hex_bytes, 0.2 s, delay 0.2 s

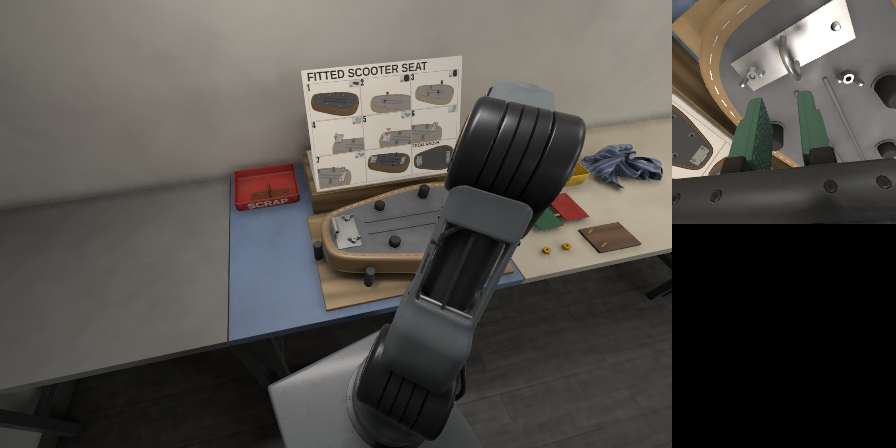R 312 482 524, 0 100 0, -13 0 -99, 24. Base. Camera 647, 0 77 64, 100 0 0

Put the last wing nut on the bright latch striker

76E8C881580780C3C5BDB800800800
